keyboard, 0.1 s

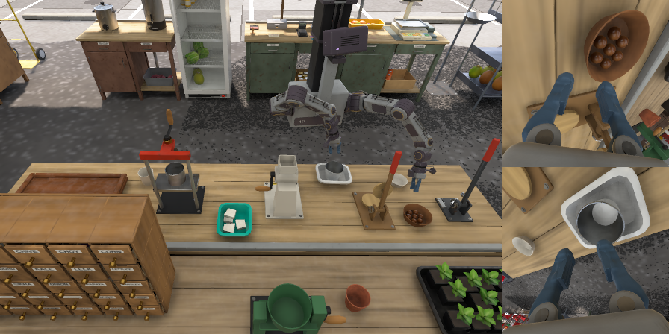R 464 1015 1207, 29 95 -9, -90 31 31, 26. L 875 1131 1041, -6 89 -46, -11 -46 -88, 26. Base. Camera 1247, 1 69 73, 100 -1 0

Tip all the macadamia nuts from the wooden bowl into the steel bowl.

L> d1 f4 s1 k1 q1
